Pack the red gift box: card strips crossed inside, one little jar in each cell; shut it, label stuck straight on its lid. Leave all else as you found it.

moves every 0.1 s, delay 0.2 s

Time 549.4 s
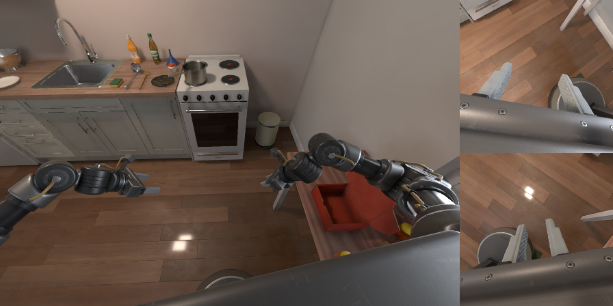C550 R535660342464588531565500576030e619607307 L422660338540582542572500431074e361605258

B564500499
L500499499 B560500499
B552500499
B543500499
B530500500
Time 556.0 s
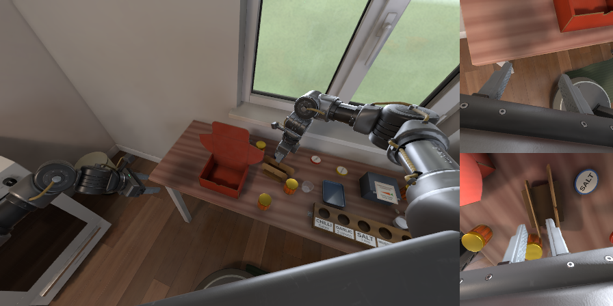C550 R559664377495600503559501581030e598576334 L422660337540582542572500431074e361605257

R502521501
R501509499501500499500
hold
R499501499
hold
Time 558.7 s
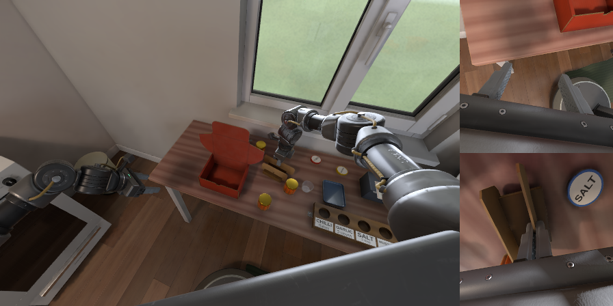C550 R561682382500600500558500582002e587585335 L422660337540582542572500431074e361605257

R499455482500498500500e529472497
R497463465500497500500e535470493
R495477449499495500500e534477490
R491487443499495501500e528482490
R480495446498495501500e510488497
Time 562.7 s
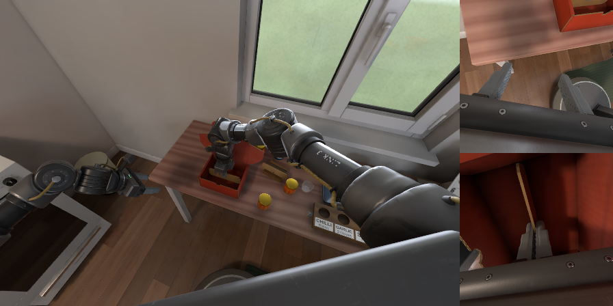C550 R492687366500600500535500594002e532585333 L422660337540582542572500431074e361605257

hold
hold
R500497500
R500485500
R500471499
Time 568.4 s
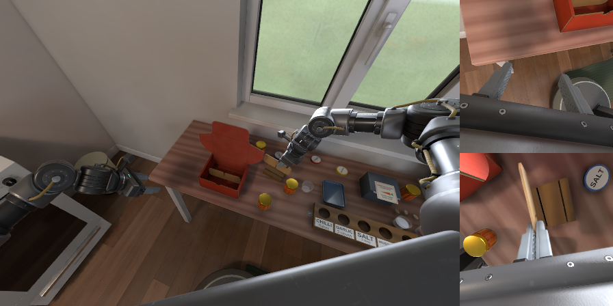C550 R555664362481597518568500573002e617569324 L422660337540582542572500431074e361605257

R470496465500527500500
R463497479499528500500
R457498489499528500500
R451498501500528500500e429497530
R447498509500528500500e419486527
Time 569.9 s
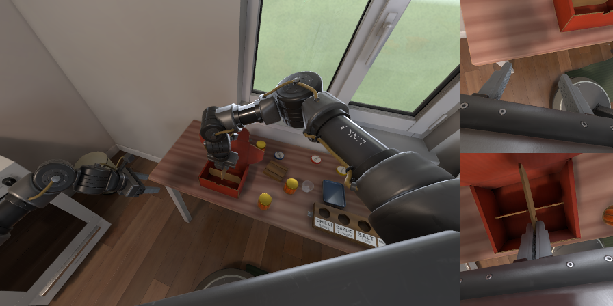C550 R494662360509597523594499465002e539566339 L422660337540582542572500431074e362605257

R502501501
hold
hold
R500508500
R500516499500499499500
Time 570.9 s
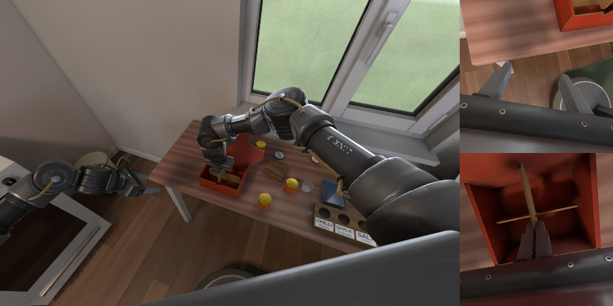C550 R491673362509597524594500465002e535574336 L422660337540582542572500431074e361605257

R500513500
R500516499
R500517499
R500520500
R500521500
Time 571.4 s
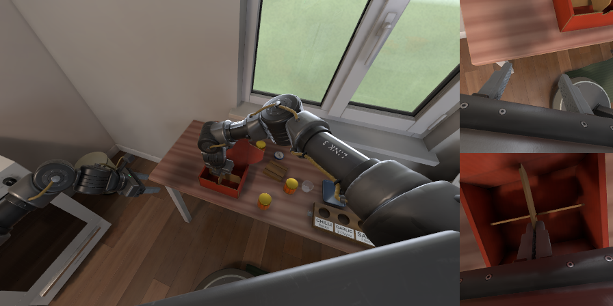C550 R491678363510596526594500465002e533578336 L422660338540582542572500431074e361605258

R500522499
R500522498
R500523499
R501522500
R501517501
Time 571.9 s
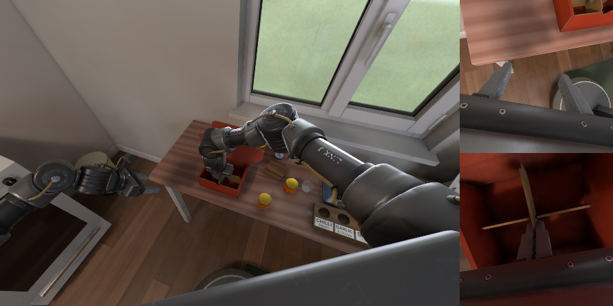C550 R491686363510596525594500465002e532584334 L422660338540582542572500431074e361605258

R501513500
hold
hold
R501506500
R501501500500500500514
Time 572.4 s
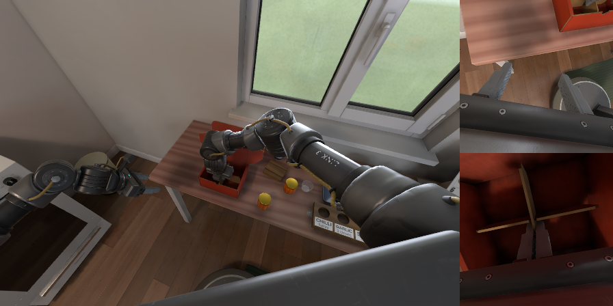C550 R491688363509597524594500465002e532585334 L422660338540582542572500431074e361605258

R501500500
hold
hold
R500497499
R499485499e501487504
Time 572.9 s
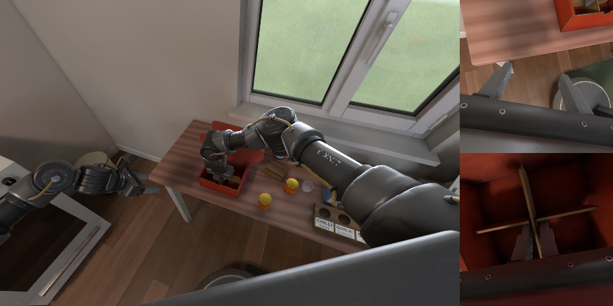C550 R491688362509597524594500465016e533584333 L422660337540582541572500431074e361605257

R499471500e504476507
R499458499
R502453495500500500540
R514458489502498500540
R528467485503495499540
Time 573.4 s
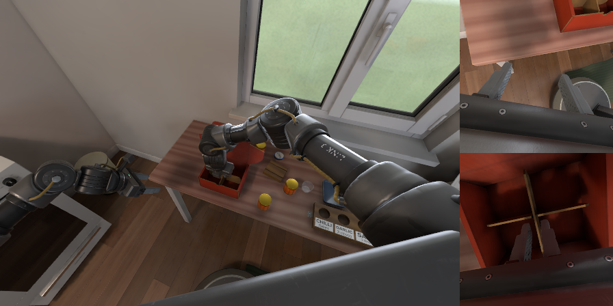C550 R491677361509597524594500465016e535574336 L422660337540582542572500431074e362605257

R543481484505492499540
R552491486506490499540
R557498487506490499528e550491506
R557498486506490499500
R556498486507490499500
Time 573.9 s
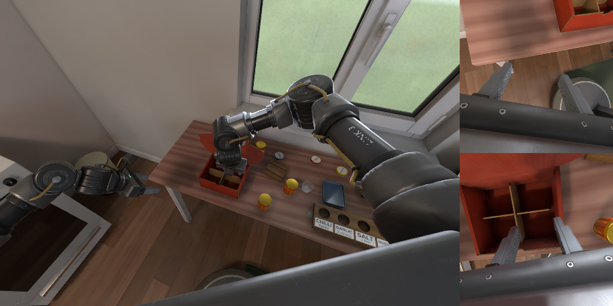C550 R508664355506594533597502476067e556566342 L422660337540582542572500431074e361605257

R555497486507490499500
R555498486506490499500
R556498486506490499500
R555498486506490499500e572510480
R555498486507490499500e582515469
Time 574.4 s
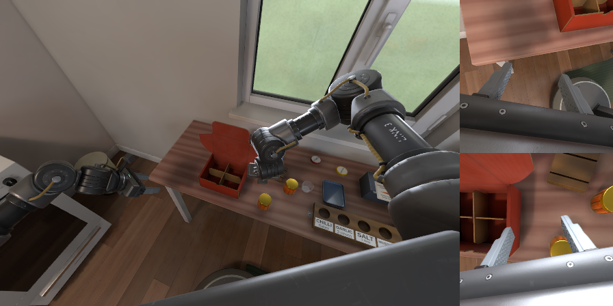C550 R536663349501590544600502494073e584565340 L422660337540582542572500431074e362605257

R552498487507491500500
R549499487506491500500
R544503490505492500500
R538510496505493499500
R530517503505494499500
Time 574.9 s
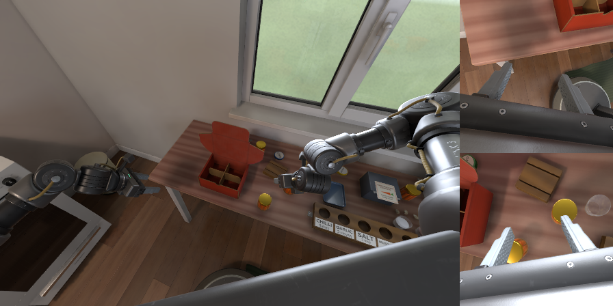C550 R561662342494585553599501510073e626572317 L422660337540582541572500431074e361605257

R516524511
R504525514
R497516511
hold
R498500500
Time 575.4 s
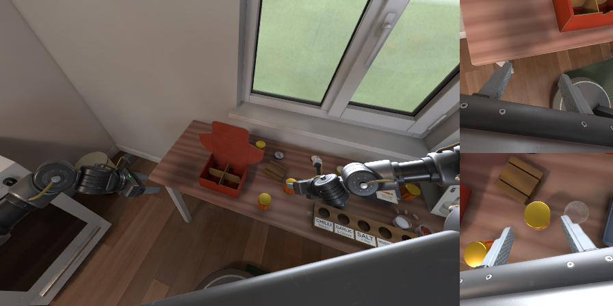C550 R571671345491582556599499516073e636579304 L422660337540582542572500431074e361605257

hold
hold
hold
R500508506
R500516512e492507507
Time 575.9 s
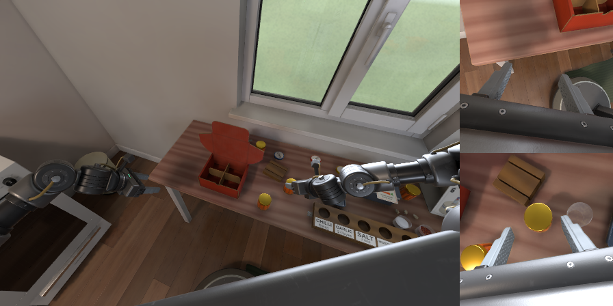C550 R571672346491582557599500516073e636579304 L422660337540582542572500431074e361605257

R500522514e489509510
R500523514e488510510
R499522511
R499519509
R499511504
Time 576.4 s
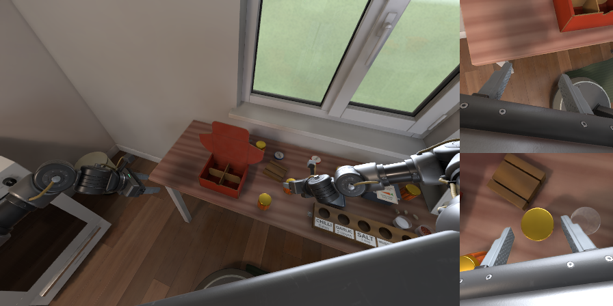C550 R571681351491582556599500516073e631584308 L422660337540582542572500431074e361605257

hold
hold
R500500500500500500476
hold
hold
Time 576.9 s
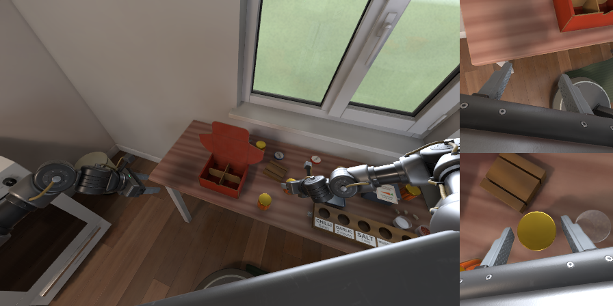C550 R570685353491582557599500516073e629585309 L422660337540582542572500431074e361605257

hold
hold
hold
R500500499500500500494
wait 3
R501483499
R501466498
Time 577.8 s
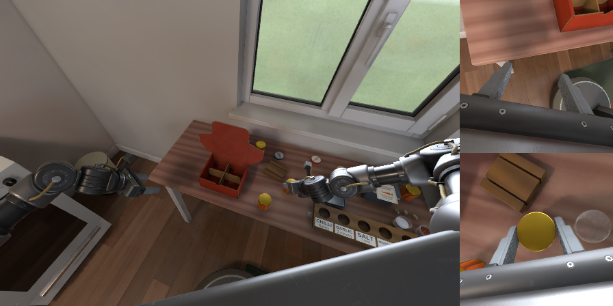C550 R570685353491582557599500516055e629585309 L422660337540582542572500431074e361605257

R499448497
R494444494500501500500e509470500
R478453499500504500500e485476524
R461468507500508500500e453484552
R447484515501510500500e423492568
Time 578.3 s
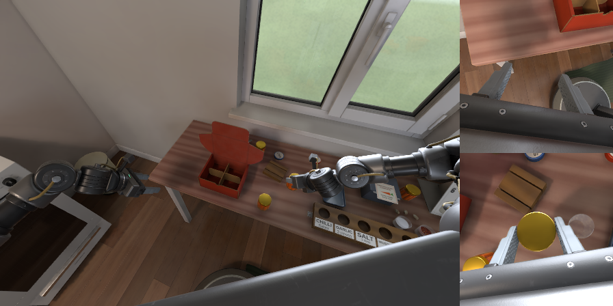C550 R569666351491582556599500516055e632574310 L422660337540582542572500431074e361605257

R441492520501511500500e405494567
R440497519501512499500e398498557
R440497518501512500500e396493542
R441497515501512500500e397483531
R441497516501512500500e401480519
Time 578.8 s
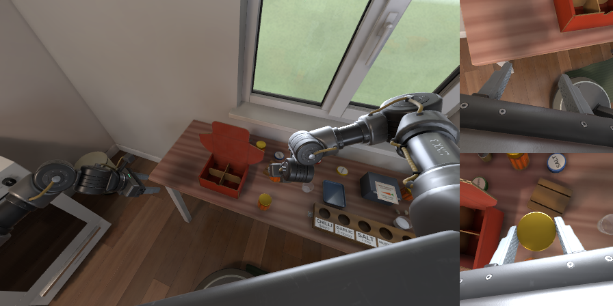C550 R547661356499582557600500501055e600572333 L422660337540582541572500431074e362605256

R440497517500512499500e408481509
R441498517500511500500e422490499
R441498516500511500500e429497493
R443499515501511500500e433498489
R444499516501510501500e436501484
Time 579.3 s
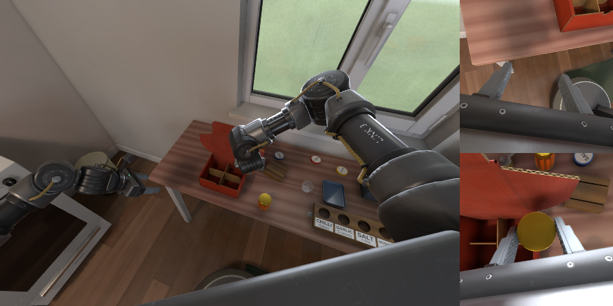C550 R518660364511582556598500480055e554565341 L422660337540582542572500431074e362605257

R445499520501508501500e442505481
R452501523500505500500e456511482
R464502523e467513484
R480501516e484510491
R493499507501500501500e495504497
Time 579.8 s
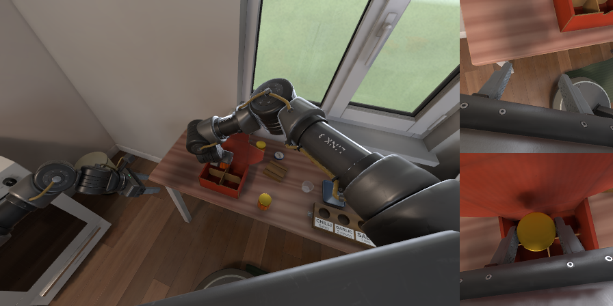C550 R491661373520582554594500465055e525567333 L422660337540582542572500431074e362605257

Re502501501
hold
hold
hold
R502512504
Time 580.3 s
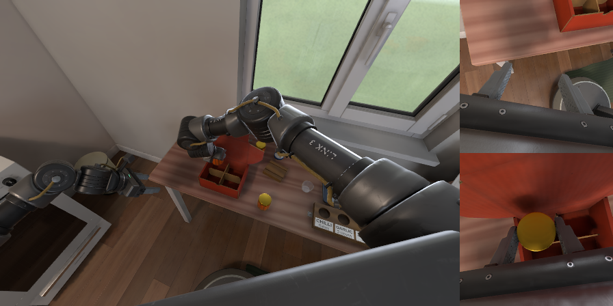C550 R485661377520582554594501465055e520570331 L422660337540582542572500431074e361605257

R504525507
R504535505e499533493
R501536502e500536491
R500535499e498536489
R500531499e498531489
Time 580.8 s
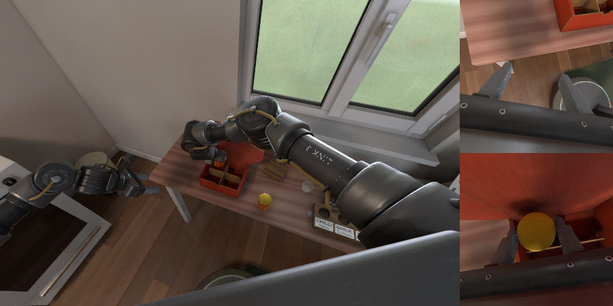C550 R486671379520582554594500465055e520581328 L422660337540582542572500431074e361605257

R500523499e498523491
R500517499e499517493
R500509500
hold
hold
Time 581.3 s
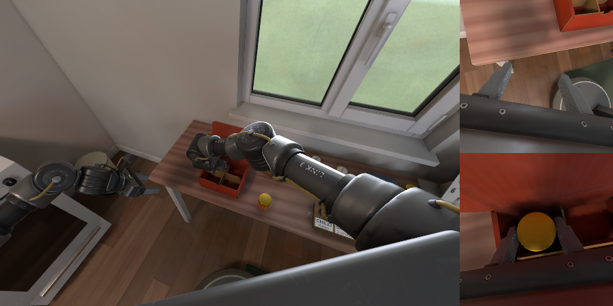C550 R486684379520582554594500465055e519591324 L422660337540582542572500431074e362605257

R500500499500500500510
R500500499500500500505
hold
R500500500
R501498500
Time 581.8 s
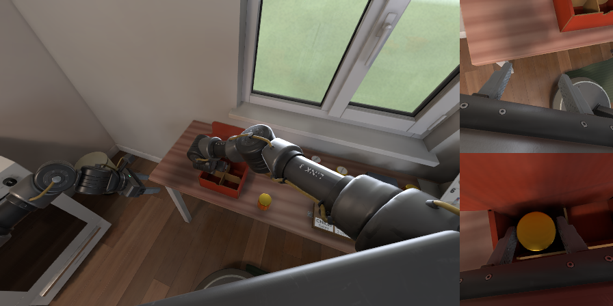C550 R486684379520582554594500465060e519592324 L422660337540582542572500431074e362605257

R500485500
R499470498
R495459488
R495459475499499500514
R506465469500496500500e514473515
R523473470500493499500e525467519
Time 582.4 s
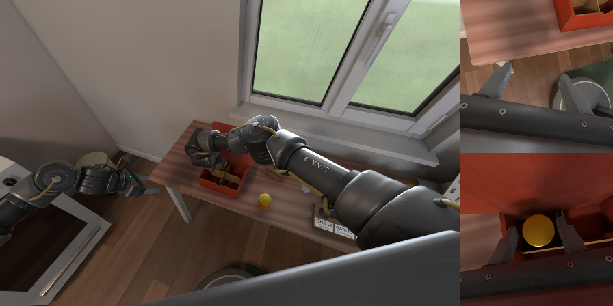C550 R485673376519582554594501465060e523582329 L422660337540582542572500431074e361605257

R542484476500491499500e534462521
R554492483499489499500e543466520
R561497486499488499500e554475519
R560498487499488500500e559484514
R559498487499488500500e567492510
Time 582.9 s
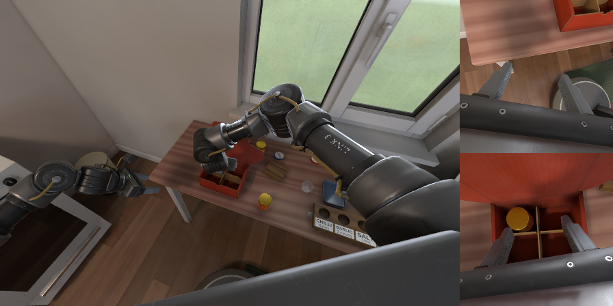C550 R501663365512581557598500480074e541567339 L422660337540582542572500431074e362605257

R559497487499488500500e573495505
R558497488499488500500e582501498
R558497492500487500500e593504488
R557498501500486500500e603502477
R554499512499486500500e606506463
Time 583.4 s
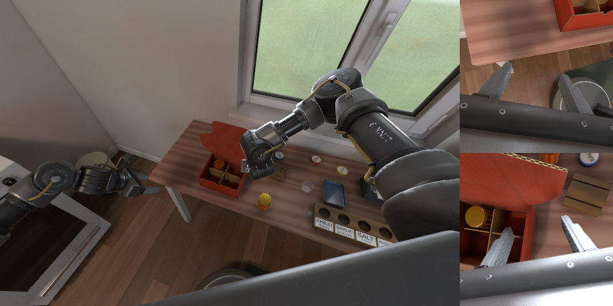C550 R530660359500582557600500500074e579564341 L422660337540582541572500431074e362605257

R547499528500486500500e592505459
R537498542500486500500e564502465
R523499552501486500500e532499480
R510500558500486501500e510498494
R495503560500487501500e488500508
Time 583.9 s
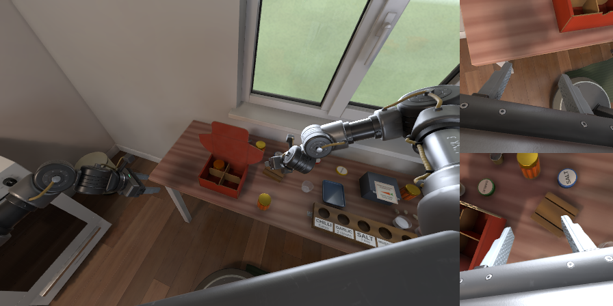C550 R552660370487582556597500523074e615566326 L422660337540582542572500431074e361605257

R485506559500488500500
R478515554500491500500
R478524549
R480527541
R483524532501500500500
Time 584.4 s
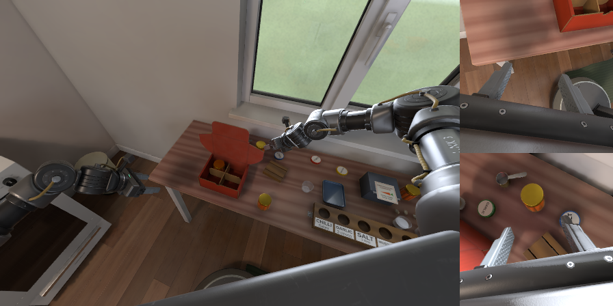C550 R550663395477582552591500540074e607568330 L422660337540582542572500431074e361605257

R489514518
hold
R498500501
hold
hold
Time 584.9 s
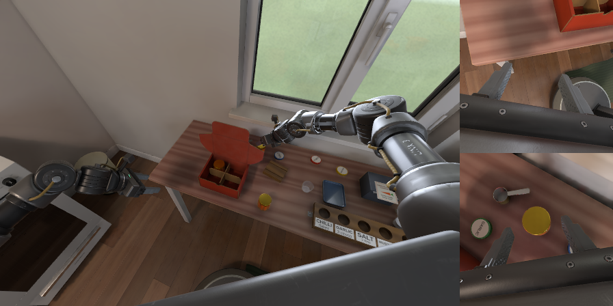C550 R543672408476582552591500542074e593577335 L422660337540582541572500431074e362605257

R496514506
R494527511
R493534513
R494528512
R497517506
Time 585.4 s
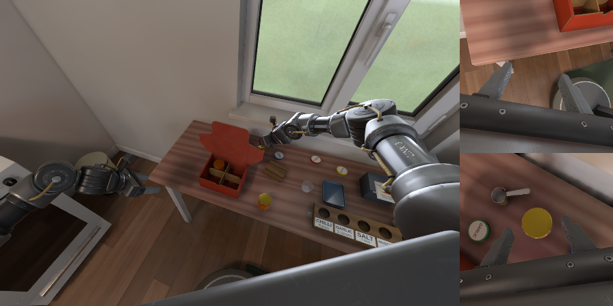C550 R542679411476582552591500541074e586584336 L422660337540582542572500431074e361605257

R499507502500500500500
hold
R500499499500500500476
hold
hold
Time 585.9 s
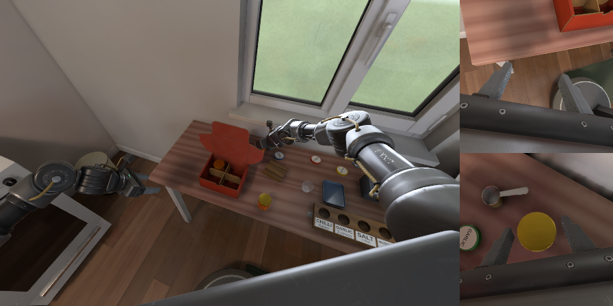C550 R540685414476582552591500542074e581588335 L422660337540582542572500431074e361605257

hold
R500500500
hold
R500500500500500500494
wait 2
R501485500
R501469499
